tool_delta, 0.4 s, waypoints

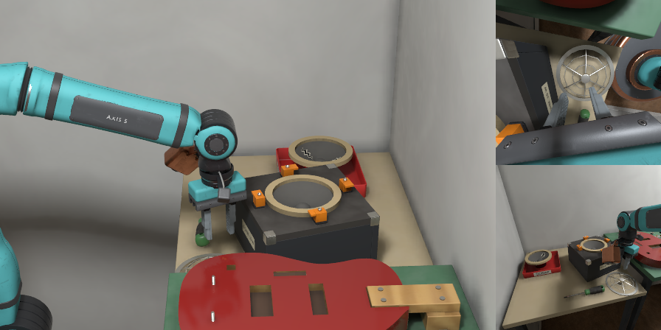R -76 939 1468, 0 100 0, -91 0 -42, 40. Base. Camera 1814, -1 47 88, 100 2 0

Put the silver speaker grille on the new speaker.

R500519533499500465500 B500500500
